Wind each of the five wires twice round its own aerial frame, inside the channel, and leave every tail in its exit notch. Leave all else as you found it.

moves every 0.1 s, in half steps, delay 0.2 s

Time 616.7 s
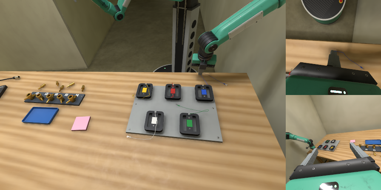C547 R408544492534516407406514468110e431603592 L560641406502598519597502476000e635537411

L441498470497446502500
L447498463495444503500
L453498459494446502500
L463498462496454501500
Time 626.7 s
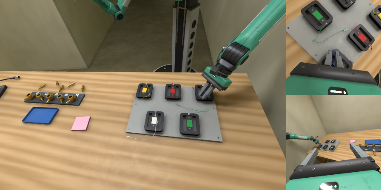C547 R407544492534516407406514468110e431603592 L550634357455588483456494590012e638537413

L504492507
L508486509
L508484509499500498503
L508484512500500500506
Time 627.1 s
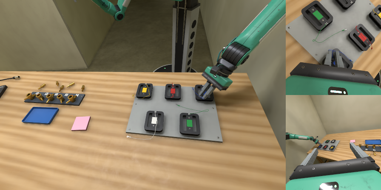C547 R408544492534516407406514468110e431603592 L550633358455588483456495590012e639536414

L513474513
L521464513
L518464512
L514470510
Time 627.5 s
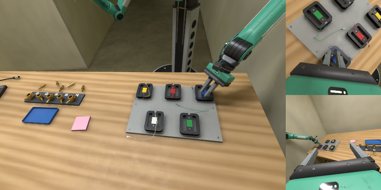C547 R407544492534516407406514468110e431603592 L553629359455588483456495590018e642533416

L507484507
L502494503
hold
hold
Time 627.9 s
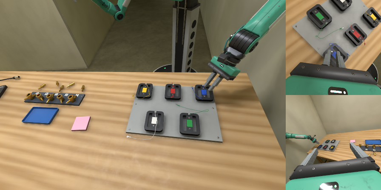C547 R408544492534516407406514468110e431603592 L556624361455588483456495590018e646530418

hold
hold
L499496503
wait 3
L471472510490516492510
L440448518481532486520
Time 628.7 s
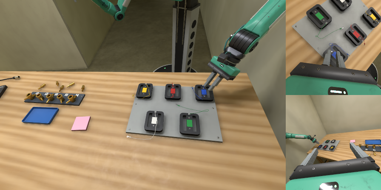C547 R408544492534516407406514468110e431603592 L556624361455588483456495590018e646530418

L428440522480538484500
L428442522479540483510
L426446523479542483500
L425448521480542484512e452512467
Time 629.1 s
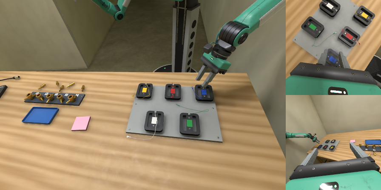C547 R407544492534516407406514468110e431603592 L545615364459589482475507596038e643531416

L425452521480542484500
L423454522479544483512
L420462524481546482500
L419466523482544481506
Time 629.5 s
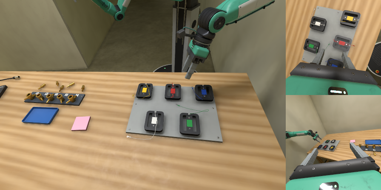C547 R408544492534516407406514468110e431603592 L528604368464591481508524597060e633534410

L431474519484538484500
L448484516488530489500
L467490512492520491500
L481494508494512494500
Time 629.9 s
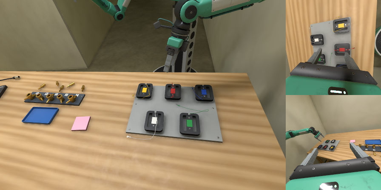C547 R407544492534516407406514468110e431603592 L511598372471593479543532585078e618537402

L491496504
L495498503500502500503
hold
hold
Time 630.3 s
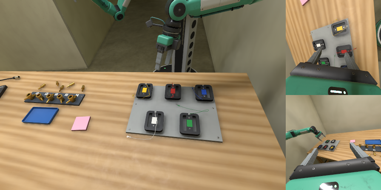C547 R407544492534516407406514468110e431603592 L506596374473594478553533578078e612538400

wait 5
L503498501
hold
hold
L502498503
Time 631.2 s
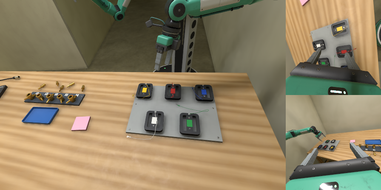C547 R407544492534516407406514468110e431603592 L506597374473594479553533578081e612538400

hold
hold
hold
hold
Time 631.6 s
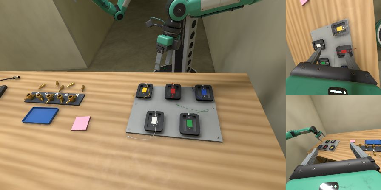C547 R407544492534516407406514468110e431603592 L506597374473594479553533578081e612538400

hold
hold
hold
hold
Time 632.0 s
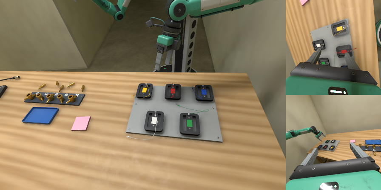C547 R407544492534516407406514468110e431603592 L506597374473594479553533578081e612538400

done
